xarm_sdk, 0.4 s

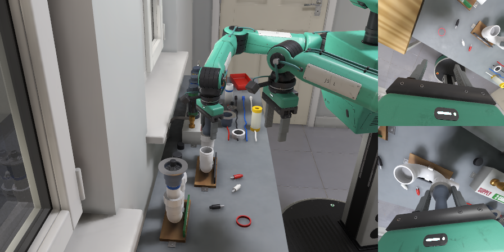R 637 20 143, 0 -1 -100, 33 -95 1, 53. L 522 324 312, 0 0 -100, 11 -99 0, 70. Base. Camera 909 1187 828, -15 -86 -48, -99 17 1
right.set_servo_cartesian([637.3, 20.4, 143.1, 179.5, 0.3, 19.0])
right.set_gripper_position(413)
left.set_servo_cartesian([521.8, 324.4, 312.4, 179.7, -0.1, 6.1])
left.set_gripper_position(544)
base.move(0.0, 0.0, 0.0)

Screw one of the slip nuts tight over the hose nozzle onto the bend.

right.set_servo_cartesian([636.9, 20.1, 141.9, 179.2, -0.3, -22.4])
right.set_gripper_position(367)
left.set_servo_cartesian([521.8, 324.2, 312.5, 179.7, -0.1, 6.1])
